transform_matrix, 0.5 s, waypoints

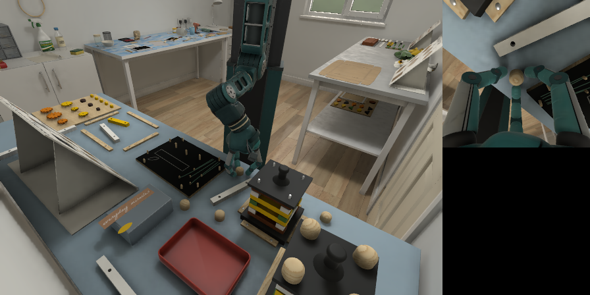R 342 23 19, 0 0 -100, -9 -100 0, 35, tips 0 -27 153, 22 13 152, -22 13 152. Base. Camera 900 75 501, -80 -16 -58, -23 97 3
matrix: 0.996 -0.090 -0.001 0.342 -0.090 -0.996 0.002 0.023 -0.001 -0.001 -1.000 0.019; gripper: 0.035; thumb: 0.000 -0.027 0.153; index: 0.022 0.013 0.152; middle: -0.022 0.013 0.152
base: 0.000 0.000 0.000

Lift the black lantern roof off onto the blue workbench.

matrix: 0.996 -0.090 -0.001 0.342 -0.090 -0.996 0.002 0.023 -0.001 -0.002 -1.000 0.038; gripper: 0.038; index: 0.024 0.014 0.152; middle: -0.024 0.014 0.152
